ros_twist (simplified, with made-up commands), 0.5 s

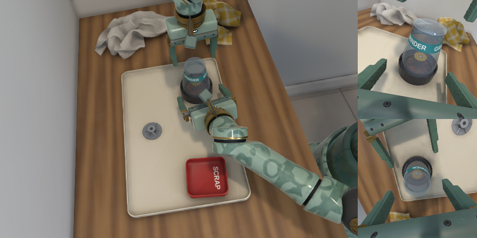R 567 -102 156, 0 0 -100, 96 28 0, 90. L 550 -51 58, 35 -86 -37, -93 -38 0, 110. Base. Camera 507 467 766, 12 -52 -84, -99 -7 -9

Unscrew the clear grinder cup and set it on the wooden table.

right_twist: {linear: {x: -0.003, y: -0.003, z: -0.072}, angular: {x: -0.01, y: 0.00, z: -0.38}}
right_gripper: {position: 0.078}
left_twist: {linear: {x: 0.025, y: -0.084, z: -0.043}, angular: {x: 0.00, y: 0.00, z: 0.00}}
left_gripper: {position: 0.110}
cmd_vel: {linear: {x: 0.000, y: 0.000}, angular: {z: 0.000}}
